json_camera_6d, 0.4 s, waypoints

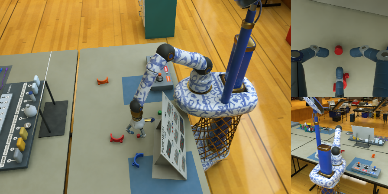R -45 221 1614, 2 69 73, -41 67 -62, 50, tips 0 -33 134, 29 16 134, -28 17 134. Base. Camera 2166, -1 -69 -73
{"arm": {"position": [-0.045, 0.221, 1.614], "rotation": [0.912, 0.287, -0.292, -0.409, 0.669, -0.620], "gripper": 0.050, "thumb": [0.000, -0.033, 0.134], "index": [0.029, 0.016, 0.134], "middle": [-0.028, 0.017, 0.134]}, "base": [0.000, 0.000, 0.000]}

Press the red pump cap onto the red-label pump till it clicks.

{"arm": {"position": [-0.045, 0.229, 1.625], "rotation": [0.912, 0.288, -0.291, -0.409, 0.666, -0.624], "gripper": 0.041, "thumb": [0.000, -0.027, 0.132], "index": [0.024, 0.014, 0.132], "middle": [-0.024, 0.014, 0.132]}, "base": [0.000, 0.000, 0.000]}
